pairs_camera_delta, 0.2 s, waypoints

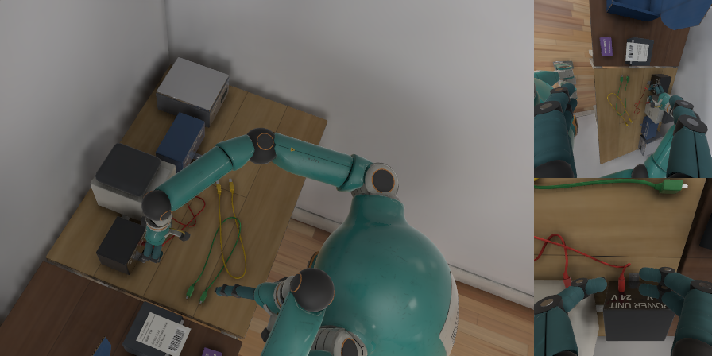R -292 182 1397, -15 50 85, -27 81 -52, 40, tips 0 -29 129, 12 28 131, -12 28 131. L -31 265 1049, -46 33 82, -82 -51 -25, 126, tips 0 75 145, 12 -74 147, -12 -74 147. Base. Camera 2221, 11 -50 -86

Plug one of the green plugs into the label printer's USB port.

R: position x=+1 y=-1 z=-1 rotation rx=+0.0 ry=+0.2 rz=-0.1 grip=+1 thumb thumb_x=+0 thumb_y=+0 thumb_z=+1 index index_x=+0 index_y=+0 index_z=+0 middle middle_x=+0 middle_y=+0 middle_z=+0 | L: position x=+0 y=+0 z=+0 | base forward=+0 left=+0 turn_left=+0.0
